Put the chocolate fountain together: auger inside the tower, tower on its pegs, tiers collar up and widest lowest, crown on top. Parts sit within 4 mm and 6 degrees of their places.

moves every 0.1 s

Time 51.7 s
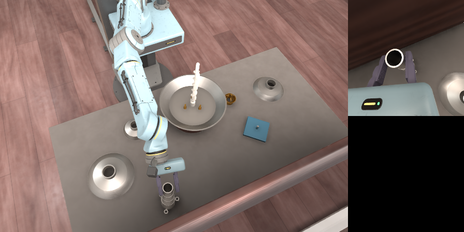C561 R494695294518553417402500479039e458661413

hold
R500500500500500500480
hold
hold
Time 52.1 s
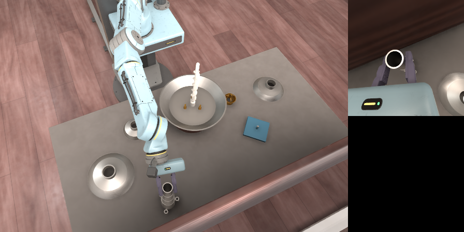C561 R494695294518553417402500479032e458661413

hold
hold
hold
hold
hold
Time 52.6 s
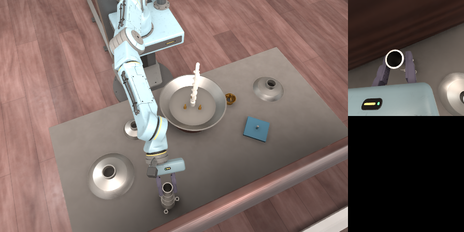C561 R494695294518553417402500479031e458661413

R500494502
R500486504
R500473508500501500500
R501464514500503500500
